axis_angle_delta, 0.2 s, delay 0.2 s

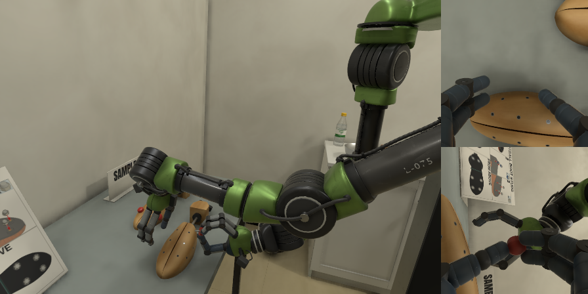R 554 -47 106, 95 9 31, -32 13 94, 10, tips 0 -14 129, 12 13 130, -12 14 130. L 675 -92 70, 17 -5 -98, -40 -92 -2, 59, tips 0 38 146, 12 -38 147, -12 -37 146. Base. Camera 527 564 543, -3 -95 -32, -100 1 5

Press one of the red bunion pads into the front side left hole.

right position: -0.3 0.4 -0.1; rotation: -0.98 -0.01 0.20 21.1; gripper: 0.0; thumb: 0.0 0.7 -0.3; index: 0.0 -0.7 -0.4; middle: 0.0 -0.8 -0.5
left position: 0.0 0.0 0.0; gripper: 5.9; thumb: 0.0 0.0 0.0; index: 0.0 0.0 0.0; middle: 0.0 0.0 0.0
base: 0.0 0.0 0.0
